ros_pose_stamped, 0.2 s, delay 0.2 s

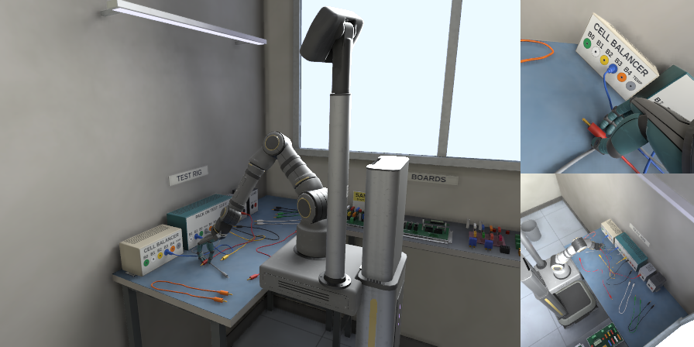R 483 75 12, -2 10 -99, 100 7 -2, 17, tips 15 24 104, 18 54 105, 3 54 104. Base. Camera -328 995 625, 50 -84 -22, -86 -51 -2
pose: {position: {x: 0.4835, y: 0.0755, z: 0.0121}, orientation: {x: -0.682, y: -0.729, z: -0.028, w: 0.043}}
gripper: {position: 0.0172}
thumb: {thumb_x: 0.0149, thumb_y: 0.0240, thumb_z: 0.1045}
index: {index_x: 0.0179, index_y: 0.0536, index_z: 0.1049}
middle: {middle_x: 0.0032, middle_y: 0.0541, middle_z: 0.1041}
base: {forward: 0.0000, left: 0.0000, turn_left: 0.000}

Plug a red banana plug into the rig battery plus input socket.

pose: {position: {x: 0.4831, y: 0.0730, z: 0.0085}, orientation: {x: -0.683, y: -0.729, z: -0.026, w: 0.044}}
gripper: {position: 0.0059}
thumb: {thumb_x: 0.0127, thumb_y: 0.0297, thumb_z: 0.1046}
index: {index_x: 0.0180, index_y: 0.0460, index_z: 0.1054}
middle: {middle_x: 0.0035, middle_y: 0.0494, middle_z: 0.1052}
base: {forward: 0.0001, left: -0.0001, turn_left: 0.000}
